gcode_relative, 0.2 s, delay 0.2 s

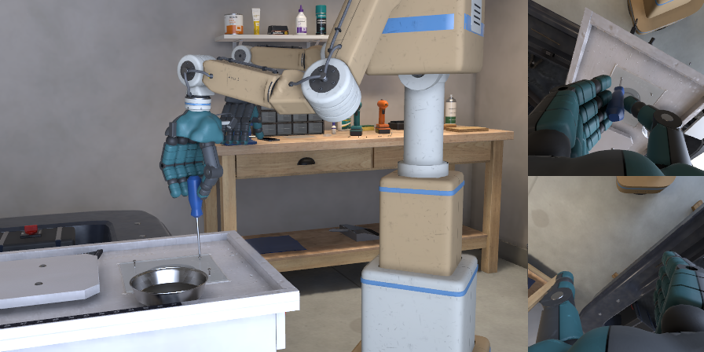R 662 -241 236, 0 0 -100, 0 100 0, 156, tips 0 -96 181, 43 93 184, 14 93 184, -14 93 184, -43 93 184. L 440 396 177, 8 -1 -100, -95 31 -8, 19, tips 0 27 179, 43 -19 184, 14 -19 184, -14 -19 184, -43 -19 184. Camera -327 1503 415, 46 -87 -16, -88 -47 -2

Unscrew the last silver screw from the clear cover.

T2 G91 G1 X-2.7 Y-0.4 Z0.1 A0.0 B-0.1 C-23.9 S4.5
